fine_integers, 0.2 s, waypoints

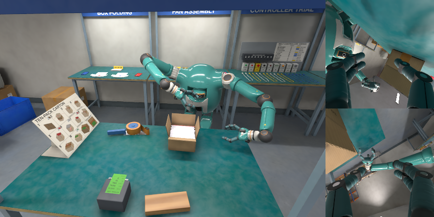R 453 42 264, -19 85 -49, -92 3 40, 66, tips 0 -42 146, 12 41 146, -12 41 147. L 485 279 85, -34 -87 -35, 90 -19 -40, 67, tips 0 42 146, 12 -41 146, -12 -41 147. Base. Camera 1510 233 765, -82 -33 -46, -37 93 -1
45331,4231,26393,-14598,19016,12649,6583,0,-4203,14584,1151,4059,14645,-1152,4121,14668,48537,27871,8518,15610,16628,-14716,6651,0,4240,14558,1152,-4136,14639,-1151,-4108,14693,0,0,0

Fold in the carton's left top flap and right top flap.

45386,4203,25389,-14561,19014,12656,6629,0,-4200,14590,1151,4053,14646,-1152,4084,14629,48527,27867,7487,15588,16642,-14733,6703,0,4243,14551,1152,-4127,14610,-1151,-4145,14695,1,-20,0
